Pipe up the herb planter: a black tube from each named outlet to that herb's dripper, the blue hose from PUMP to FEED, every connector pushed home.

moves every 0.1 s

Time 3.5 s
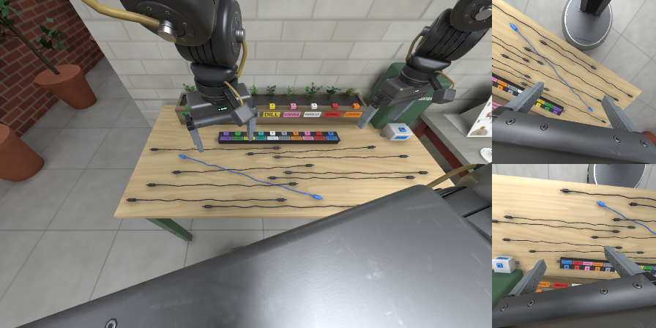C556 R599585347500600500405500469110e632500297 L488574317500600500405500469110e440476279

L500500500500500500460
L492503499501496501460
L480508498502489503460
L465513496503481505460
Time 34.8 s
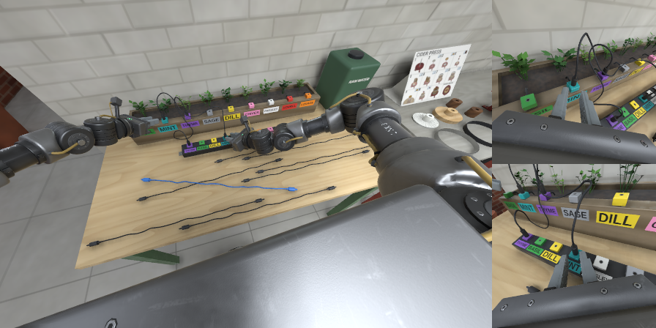C556 R481640383436552556563494578022e583572347 L400617386527553580593507464022e361560274

R524490468494488477500e503452508 L483481439483511516500
R523494466493488477500e493452508 L482489438483511517500
R522496464493489476500 L480497436483512517500
R521500462494489475500 L479508436482512517500
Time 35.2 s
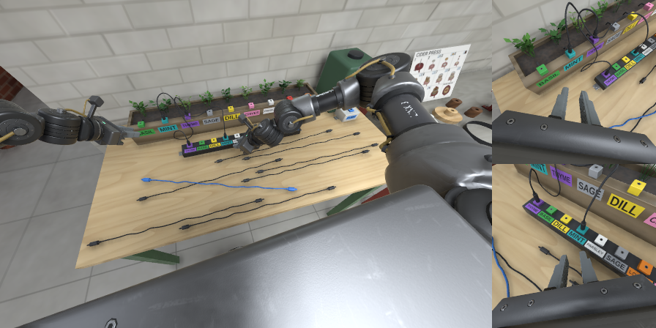C556 R490636368448576540545484588022e582553350 L393612360522576561583518447022e353542262

R519502460494488475500 L479517435482512517500e495477485
R517505460494488475500 L480522437482512518500e497482489
R517507459494488474500 L480525437482512518500e498488492
R516508460494488474500 L481527438482512517500
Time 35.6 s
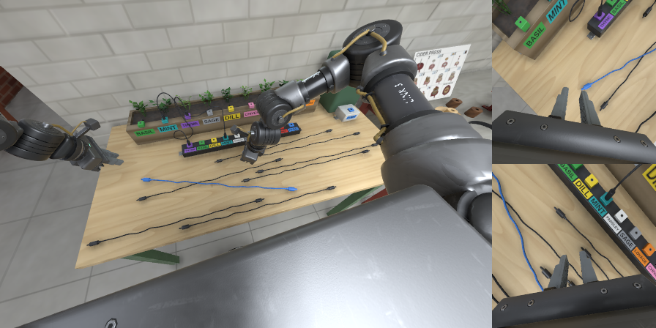C556 R498638351473592527521479595022e565540352 L385620333509592537567522429022e351535256

R515509459493488475500 L480527438482512517500
R514509459494489475500 L480527438482511518500
R515509459494489475500e437494490 L481527438482511518500
R515509459494488475500 L481527438482512518500
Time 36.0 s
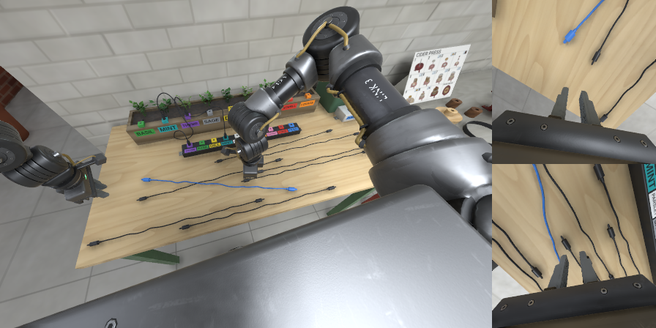C556 R504642334503599516498484599022e541536350 L377632307489599513549517414022e351535256

R515509460494488476500 L481526439483512517500e506506514
R514511460494489476500 L483528440483511517500
R514512461495489477500 L487529442483510517500
R510511471496492484500 L494524456488508513500
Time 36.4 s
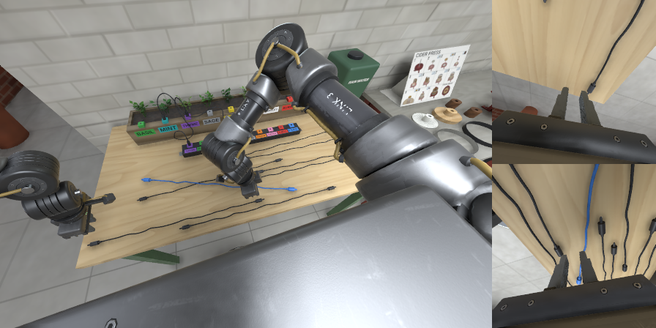C556 R510647318534593512478496597022e518542342 L370644281466594493531504405022e354541263

R506508482498496492500 L500517472493505507500
R504505491 L503510485497502503500
R503503495 L502505493
hold
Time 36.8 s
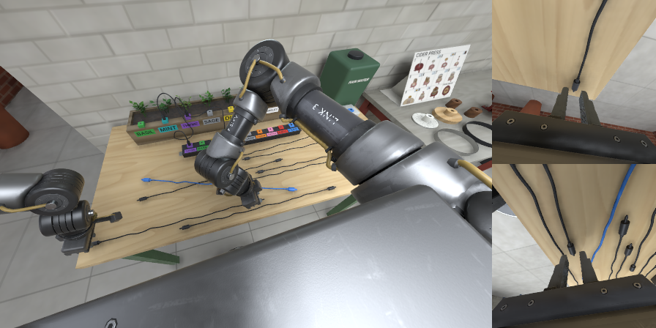C556 R512649313540591511474499597022e512546340 L370649273459591489526501404022e356546267

L500500499499500500500
L500500500
hold
L501500500
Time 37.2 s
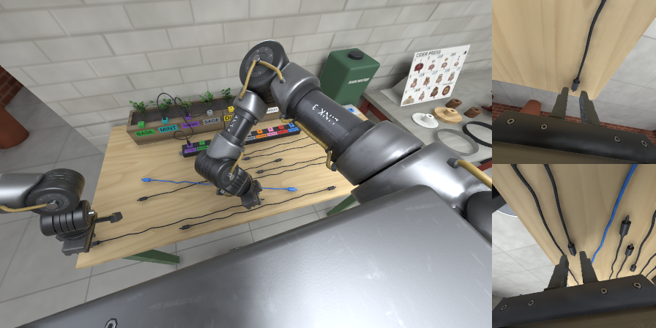C556 R512649312540591511474500597022e512546340 L370649273459591489526500404022e356546267

R500506499499500499500 L501506499
R500513498499499499500 L500513499
R500516498 L499515499
R500514500 L500513500
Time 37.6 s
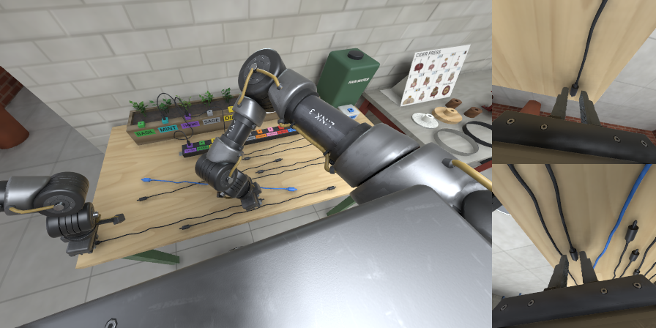C556 R512653312541591511473501596022e511550339 L370653273459591489526500404022e356550268

R500509500 L501509500
R501503500
hold
hold
R500500500500500500478 L500500500500500500478
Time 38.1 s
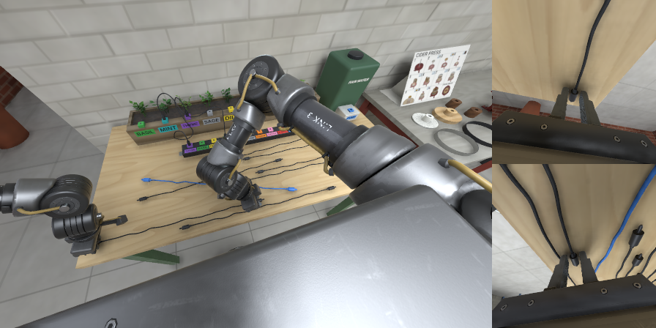C556 R512656312541591511473501596022e511552339 L370655273459591489526500404022e356551268

hold
hold
hold
R500499500 L500498500
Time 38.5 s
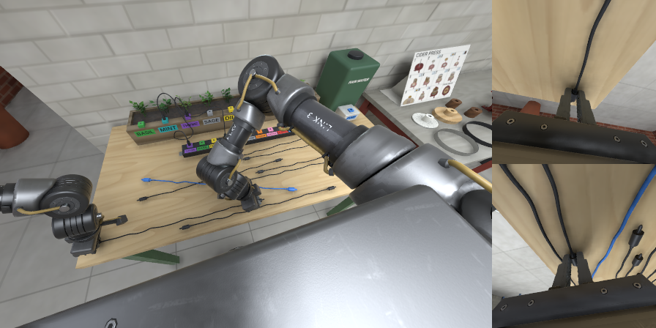C556 R512656312541591511473501596012e511552339 L370656273459591489526500404012e356552268

R499489503501501503500 L500489503502499498500
R497477509502503506500 L500477509505497496500
R490470524503506512500 L499470524509494491500e487471474
R483470540504509517500e544461518 L498469541512491487500
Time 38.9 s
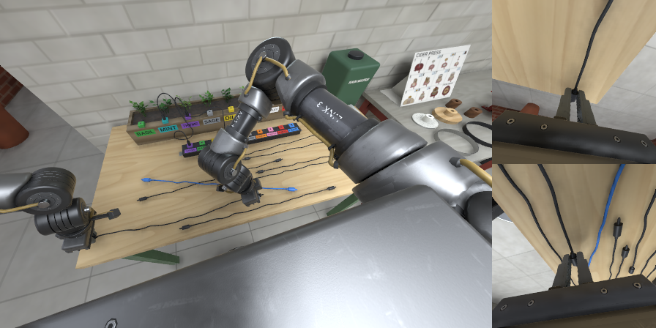C556 R510648317533594512477496597012e518543343 L370647278466594493531505405012e353544262

R479470552504510520500e554462518 L497469554514490485500
R478472556505510521500 L497470558515490485500
R477473555505511521500 L498472558515490485500e491499477
R476471555505511521500 L499471558516489484500e493504482
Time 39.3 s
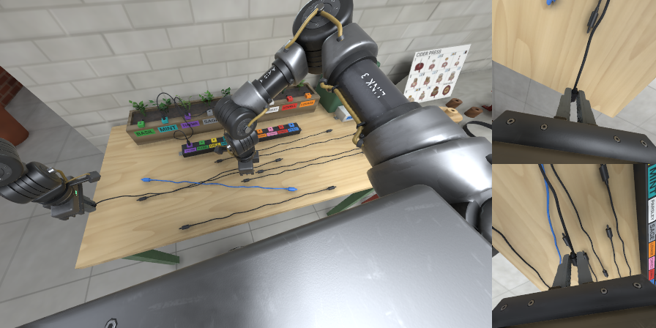C556 R500635339506599515496485599012e540530349 L368634301487599510547515413012e348537250

R475470554506510521500 L501471558516489484500
R474469554506510522500 L504472558516489485500
R473470553506511522500 L508473558516490485500
R472469553506511522500e530501501 L511473559516490484500
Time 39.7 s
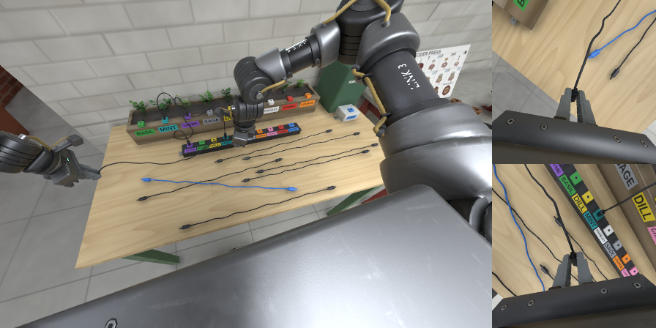C556 R491624359482596523514480597012e558527351 L369624323504596529562520424012e348538249

R470468551506511522500e522502500 L513474559516489484500
R468467551506511523500e517506501 L515475559516489484500
R465472548505511522500 L516475558516489484500
R460477546506511523500 L516475560516489483500
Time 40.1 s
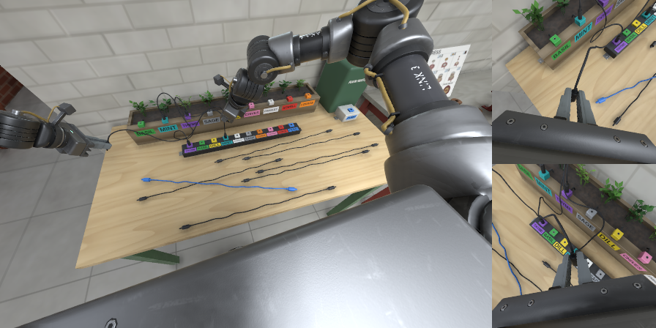C556 R476609384455581537539481590012e565530351 L375611351520581554579519442012e349541254

R453496528506511522500 L515478559516489484500
R448515508506511522500 L513482559516489484500
R450532490505510521500 L508491558515489485500
R458542482505510521500e479558500 L502502557515490485500
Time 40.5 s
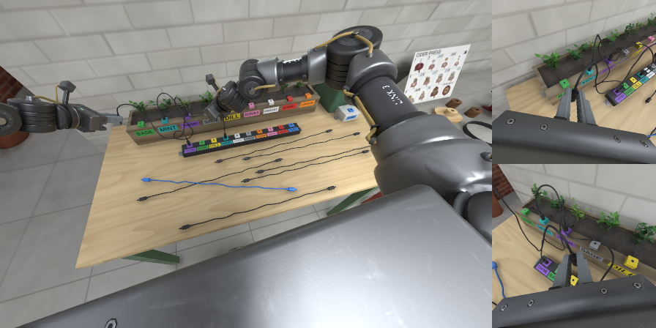C556 R456612390440561551557489581012e558546353 L380603376527562574591510459012e354549263

R470551480505509520500 L498518551514490486500
R482557483504508518500 L495534542513491487500
R493548488503505512500 L496536525509494492500
R497534490 L499530509
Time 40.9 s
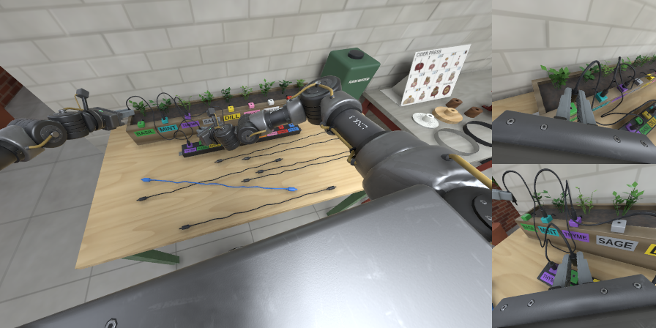C556 R448631385434544561567499574012e552571349 L378612393527544586595501470012e361565272

R499518493 L501517500
R499509495 L502509498
L501504499
R500502499
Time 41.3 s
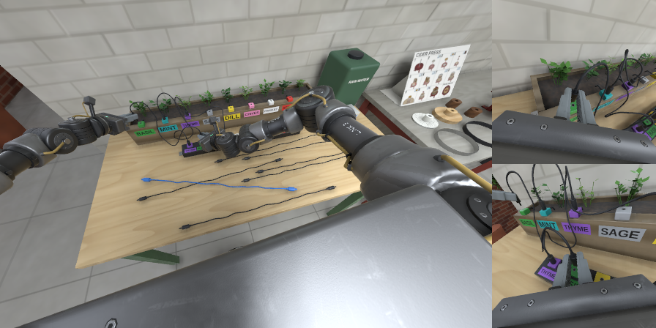C556 R447637384433542562568500574012e551575349 L378618394526542587596500471012e363569273

hold
R500501499
hold
hold
